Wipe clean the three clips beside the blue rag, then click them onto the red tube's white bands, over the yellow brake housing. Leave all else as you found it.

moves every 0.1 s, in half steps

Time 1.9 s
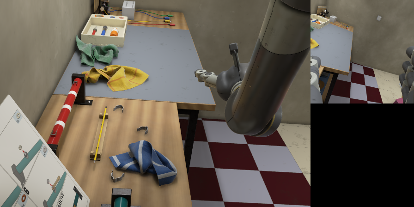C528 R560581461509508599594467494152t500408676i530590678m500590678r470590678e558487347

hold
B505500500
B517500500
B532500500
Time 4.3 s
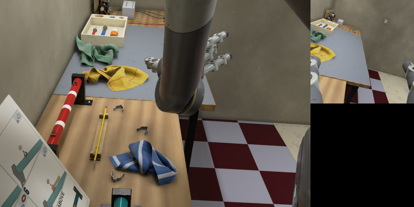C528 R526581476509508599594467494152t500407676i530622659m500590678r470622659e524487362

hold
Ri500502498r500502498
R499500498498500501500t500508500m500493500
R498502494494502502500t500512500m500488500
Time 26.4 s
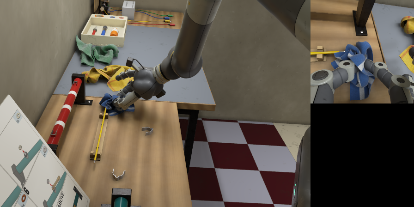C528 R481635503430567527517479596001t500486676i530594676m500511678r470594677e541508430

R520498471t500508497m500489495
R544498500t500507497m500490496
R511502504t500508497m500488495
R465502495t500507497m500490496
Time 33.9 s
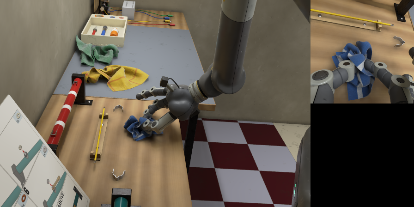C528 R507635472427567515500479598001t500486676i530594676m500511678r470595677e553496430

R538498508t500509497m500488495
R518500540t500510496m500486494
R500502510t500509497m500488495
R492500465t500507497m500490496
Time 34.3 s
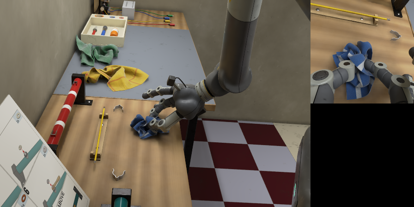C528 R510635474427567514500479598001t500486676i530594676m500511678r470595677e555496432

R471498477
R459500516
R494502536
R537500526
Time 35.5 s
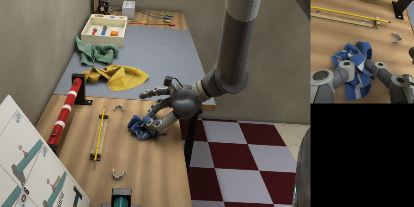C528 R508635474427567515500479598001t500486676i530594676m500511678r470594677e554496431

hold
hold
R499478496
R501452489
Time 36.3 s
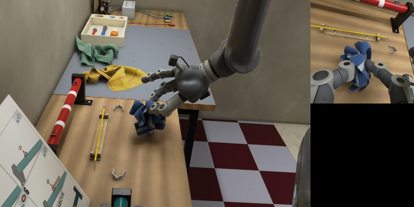C528 R509614464427567512497480598001t500486676i530594676m500511678r470594677e560479418

R528450430492474496500t500511495m500484493
R538482411487468497500t500512495m500482492
R542500406489468499500t500513494m500480491
R537506410490470500500t500515493m500478489
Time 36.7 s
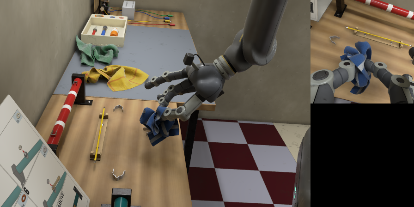C528 R517610445428568492476486596001t500486676i530594676m500511678r470594677e568472412

R529506429490474500500
R520506455492478499500
R509504480494486499500
R503502495
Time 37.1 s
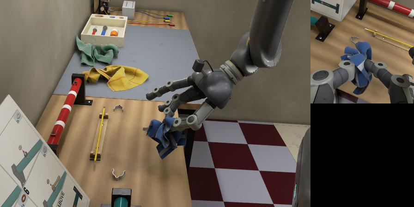C528 R521611436429568480464490593001t500486676i530594676m500510678r470594677e569472413

Rt500511495m500485493
Rt500507497m500490496r500499500
hold
hold
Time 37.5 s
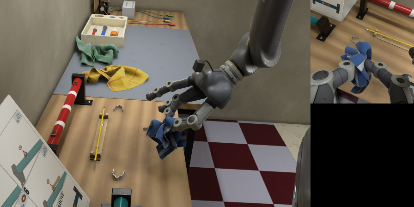C528 R521611436429568480464490593001t500486676i530594676m500511678r470593677e569472413

Rr500501499
hold
R499500498
R494498487503494500500
R491496471508486504500
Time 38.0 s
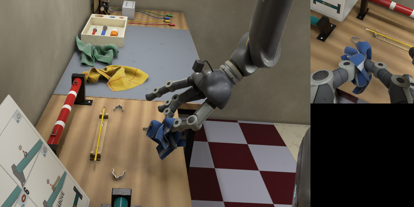C528 R521611435430568479462490592001t500486676i530594676m500511678r470594676e569472413

R485492450512480505500
R478490433512478505500t500509497m500488495
R464508444509482505500t500508497m500489496
R453534469505488503500
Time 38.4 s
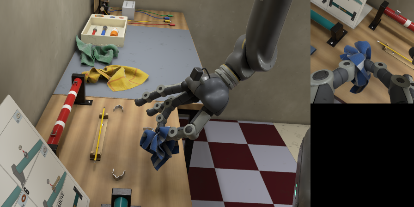C528 R515610423430567475450480584001t500486676i530594676m500511678r470594676e568470409

R443552488t500507497m500490496
R440556493t500508497m500489496
R441556492t500509496m500486494
R444554492t500511495m500484493
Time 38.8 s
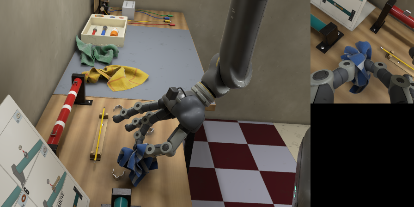C528 R502622420431567473448480583001t500486676i530594676m500511678r470594676e556480416

R452552495t500512495m500482492
R463546497t500514494m500480491
R475538498t500515493m500478489
R483530498
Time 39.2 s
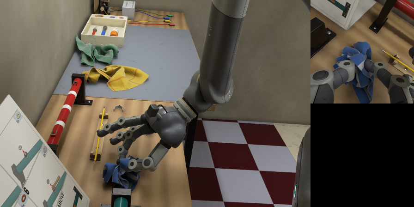C528 R494633419431567473448480583001t500486676i530594676m500510678r470594676e548489420

R478518502t500512495m500483492
R471506503t500508497i500499500m500489496r500499501
R495502488t500507497m500490496
R531500472i500501500
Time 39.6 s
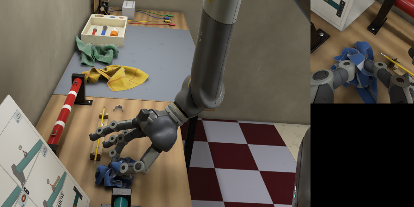C528 R490635419431567473448480583001t500486676i530593677m500511678r470594677e545492421

R537498498i500501500r500501500
R519498539r500501500
R486502533500500500500
R457502499
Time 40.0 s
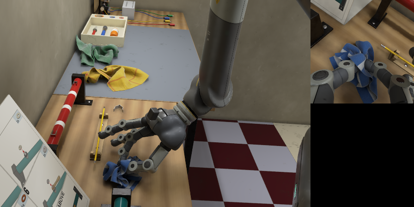C528 R494635422430567473448479583001t500486676i530594676m500511678r470595677e547492422

R477500469
R522498461
R515498487
R477500522
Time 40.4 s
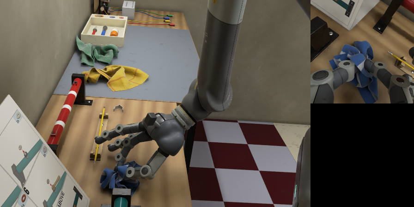C528 R493635417430567474449479583001t500486676i530594677m500511678r470595677e546491420

R487502534
R530500530
R540498495
R512498459
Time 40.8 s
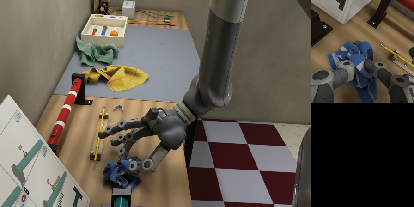C528 R496635421430567474448479583001t500486676i530594677m500511678r470595677e548492422

R474502469
R456502510
R479500522
R515498509
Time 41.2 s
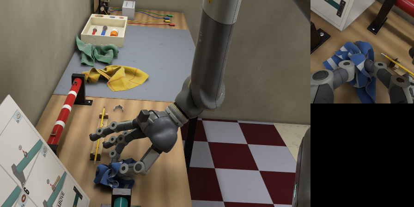C528 R490635420430567473448479583001t500486676i530594677m500511678r470595677e545492420

R524498498
hold
hold
hold
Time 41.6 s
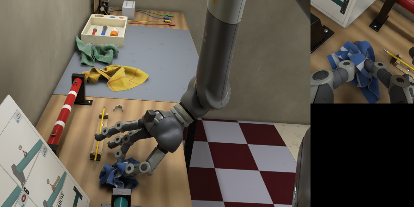C528 R493635420430567474448479583001t500486676i530594677m500511678r470595677e546492421

hold
R503480500
R507458502
R523442502
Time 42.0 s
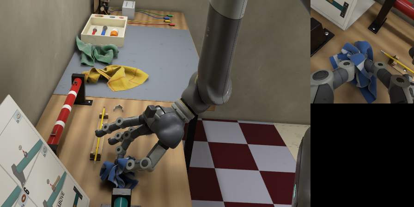C528 R494631420430567474448479583001t500486676i530594677m500511678r470595677e548488419

R537430503
R544418506t500508496m500489495
R546416509497502500500t500510496m500486494
R555442529493510498500t500511495m500484493
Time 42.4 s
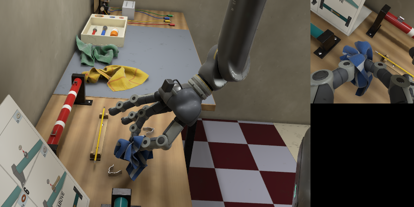C528 R503614421430567475449479584001t500486676i530594677m500510678r470595677e561474409

R566474552488518495500t500513495m500482492
R572494562488518495500t500514494m500480491
R568502558491516495500t500515493m500478489
R553506542492514496500t500513494m500481491
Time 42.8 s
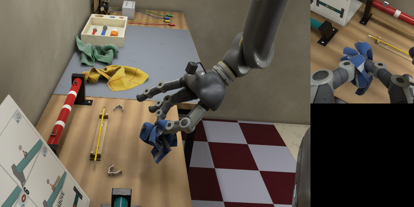C528 R518610433429568479460487591001t500486676i530594677m500510678r470595677e568472412

R534506529495510497500t500512495m500483493
R516502516496506498500t500510496m500486494
R504500505t500507497i500499500m500490496
hold
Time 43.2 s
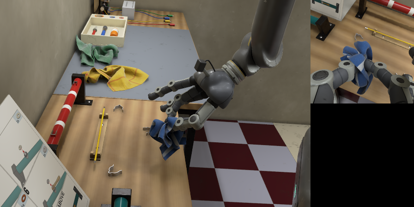C528 R522611437429568480465491593001t500486676i530594677m500510678r470595677e570473414

hold
Ri500501500
Rt500508497
hold
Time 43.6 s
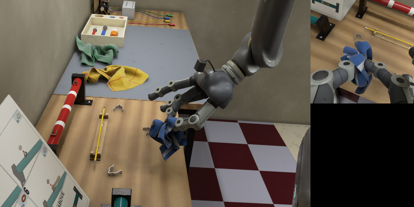C528 R522611437429568480465491593001t500486676i530595677m500510678r470595677e570473414

hold
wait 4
R493516498
R486534496t500511496i500501499m500485494r500501499
R481550495t500512495m500483492
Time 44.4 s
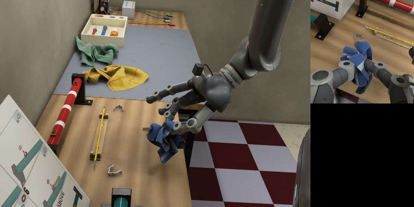C528 R521615436429568480465491593001t500486676i530594677m500510678r470595677e568475417

R479558494r500500499
R478562492t500513494m500481491
R476562494t500516493m500477489
R481552495t500518491i500499500m500474486
